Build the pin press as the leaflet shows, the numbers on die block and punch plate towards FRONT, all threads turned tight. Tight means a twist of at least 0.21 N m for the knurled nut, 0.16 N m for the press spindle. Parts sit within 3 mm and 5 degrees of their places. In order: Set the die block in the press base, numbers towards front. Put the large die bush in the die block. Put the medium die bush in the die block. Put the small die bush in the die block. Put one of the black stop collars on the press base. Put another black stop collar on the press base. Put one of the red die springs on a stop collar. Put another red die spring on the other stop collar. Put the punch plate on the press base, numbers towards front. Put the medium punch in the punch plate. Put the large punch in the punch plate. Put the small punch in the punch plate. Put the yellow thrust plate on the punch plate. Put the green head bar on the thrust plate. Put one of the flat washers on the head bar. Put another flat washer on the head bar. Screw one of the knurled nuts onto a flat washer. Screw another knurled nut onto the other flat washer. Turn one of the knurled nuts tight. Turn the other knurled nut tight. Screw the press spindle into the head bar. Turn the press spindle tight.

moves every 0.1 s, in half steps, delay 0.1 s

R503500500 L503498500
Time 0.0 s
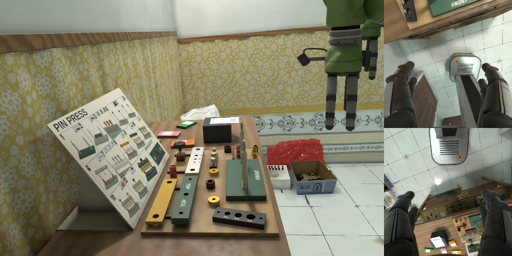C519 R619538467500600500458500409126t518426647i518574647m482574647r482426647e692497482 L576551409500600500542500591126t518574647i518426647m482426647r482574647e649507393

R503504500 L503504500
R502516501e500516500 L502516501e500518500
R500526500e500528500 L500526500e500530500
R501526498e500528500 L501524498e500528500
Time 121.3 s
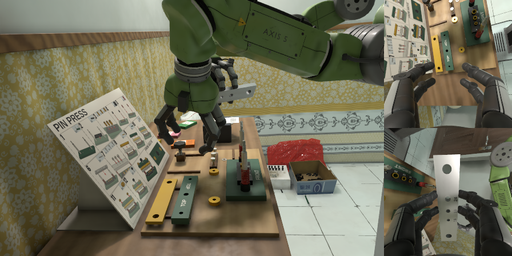C519 R518541443534554423524416452034t518475646i518525646m482525646r482475646e573506483 L492551389489592539593523472052t518534647i518466647m482466646r482534647e573516377

R513504500519472525500 L496516466464482487500
R513506500520472526500 L494514465464480487500
R514508498520472526500 L494516462465480486500
R512506497518472526500 L495514464471484488500
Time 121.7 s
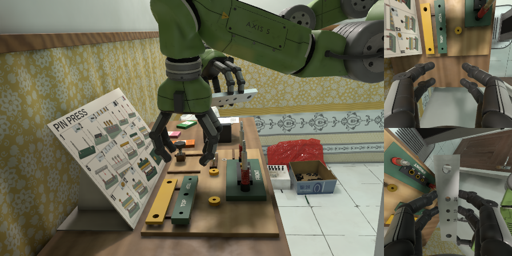C519 R520543443537571440550430448034t518475646i518525646m482525646r482475646e574501480 L491555380495599512598507482052t518534647i518466647m482466646r482534647e569514379

R512506497518472526500 L496510469482492494500
R512506497520472526500 L499506479491496498500
R512508497520472526500e520498487 L503502490e497504500
R514508498519472525500e523502487
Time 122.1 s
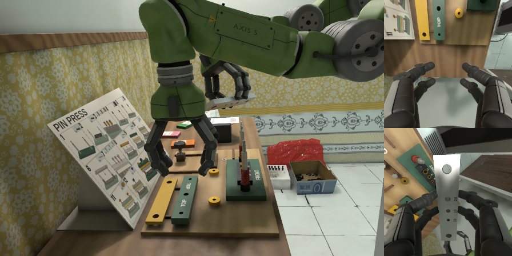C519 R522546443532585459572450453034t518475646i518525646m482525646r482475646e578501476 L490558374500600500599500488052t518534647i518466647m482466646r482534647e565514379

R513508500519472525500e526506490
R511510499518472526500e527510491
R510510497518472526500e530510493
R511512499519474525500e532512494
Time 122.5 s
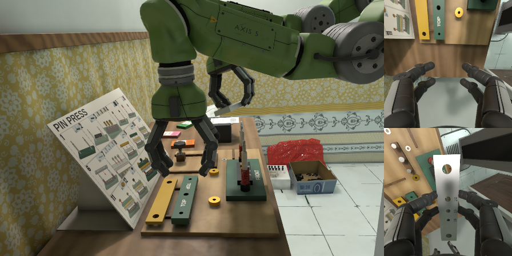C519 R524549443521595478589472465034t518475646i518525646m482525646r482475646e584502474 L490558374500600500599500488052t518534647i518466647m482466646r482534647e565514379

R511512499520474526500 L502498501
R512516497518472526500
R514524498517474523500
R513532500514482518500e531530506 Le498498499
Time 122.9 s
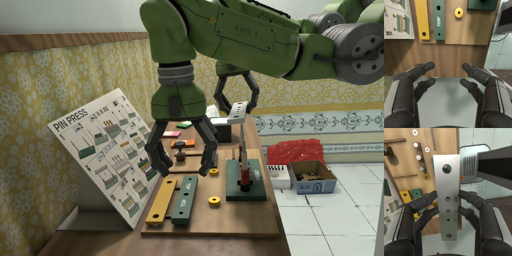C519 R526552443505600495598494482034t518475646i518525646m482525646r482475646e591507474 L490558374500600500599500488052t518534647i518466647m482466646r482534647e565515379

R512540501505490509500
R509538502
R504524501
R503512500
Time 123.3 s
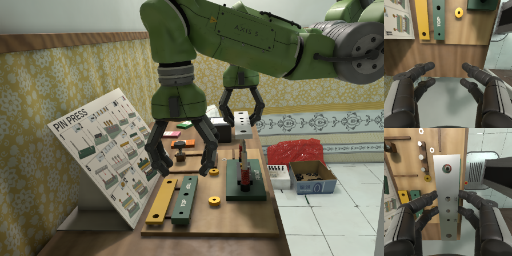C519 R527561443499600499599500488034t518475646i518525646m482525646r482475646e596513475 L490558374500600500599500488052t518534647i518466647m482466646r482534647e565515379

hold
hold
hold
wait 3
L503498502
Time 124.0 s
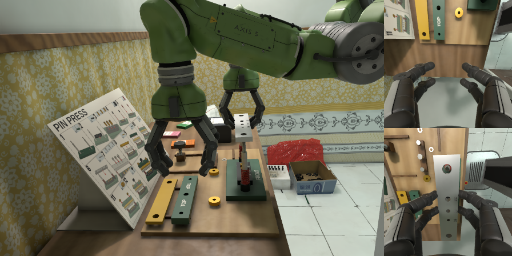C519 R527562443499600499599500488034t518475646i518525646m482525646r482475646e597514475 L490558374500600500599500488052t518534647i518466647m482466646r482534647e565515379

hold
hold
hold
R504504501
R504512501
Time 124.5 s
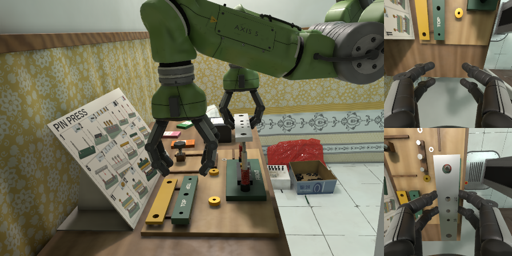C519 R527562443499600499599500488034t518475646i518525646m482525646r482475646e597514475 L490557374500600500599500488052t518534647i518466647m482466646r482534647e565515379

R503520500499500502500
R502526501
R502528501
R502526501
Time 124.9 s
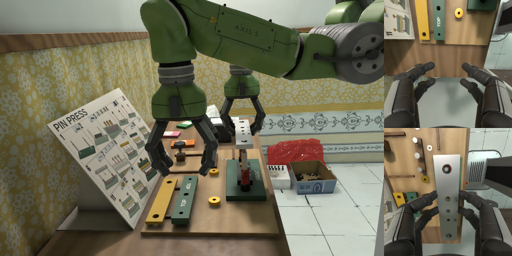C519 R528567443499600499599501488034t518475646i518525646m482525646r482475646e598516475 L490558374500600500599500488052t518534647i518466647m482466646r482534647e565515379

R503522500
R502516501
R502508501
hold
